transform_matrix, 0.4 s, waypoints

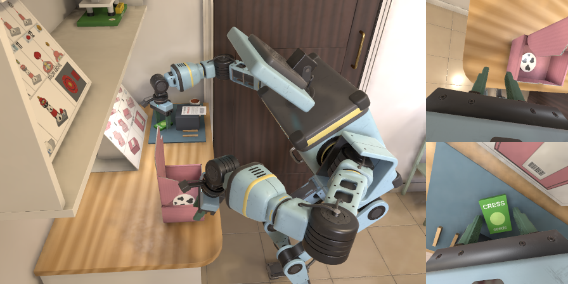R 560 -507 24, 0 0 -100, 58 -82 0, 65. L 518 186 138, 30 -25 -92, -19 -96 20, 35. Base. Camera 631 908 915, -18 -79 -58, -98 22 0
right matrix: 0.816 0.579 0.002 0.560 0.579 -0.816 0.004 -0.507 0.004 -0.002 -1.000 0.024; gripper: 0.065
left matrix: 0.935 -0.186 0.302 0.518 -0.111 -0.962 -0.249 0.186 0.337 0.199 -0.920 0.138; gripper: 0.035
base: 0.000 0.000 0.000

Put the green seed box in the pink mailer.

right matrix: 0.816 0.578 0.004 0.560 0.578 -0.816 0.002 -0.507 0.004 0.000 -1.000 0.024; gripper: 0.059
left matrix: 0.934 -0.191 0.300 0.518 -0.113 -0.959 -0.258 0.187 0.337 0.207 -0.918 0.138
